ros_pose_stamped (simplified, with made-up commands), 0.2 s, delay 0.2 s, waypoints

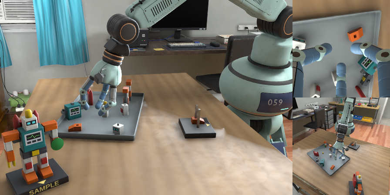R 203 -700 80, 0 -35 -94, -74 -63 23, 37, tips 0 -27 147, 23 13 146, -23 13 146. Base. Camera 1053 -667 423, -93 14 -35, 14 99 1
pose: {position: {x: 0.2034, y: -0.6997, z: 0.0796}, orientation: {x: 0.901, y: -0.396, z: 0.071, w: 0.161}}
gripper: {position: 0.0372}
thumb: {thumb_x: 0.0000, thumb_y: -0.0265, thumb_z: 0.1467}
index: {index_x: 0.0233, index_y: 0.0132, index_z: 0.1463}
middle: {middle_x: -0.0229, middle_y: 0.0133, middle_z: 0.1463}
base: {forward: 0.0000, left: 0.0000, turn_left: 0.000}

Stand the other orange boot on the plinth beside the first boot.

pose: {position: {x: 0.2003, y: -0.7574, z: 0.0533}, orientation: {x: 0.851, y: -0.484, z: 0.104, w: 0.176}}
gripper: {position: 0.0375}
index: {index_x: 0.0234, index_y: 0.0139, index_z: 0.1460}
middle: {middle_x: -0.0233, middle_y: 0.0131, middle_z: 0.1456}
base: {forward: 0.0001, left: 0.0001, turn_left: 0.000}
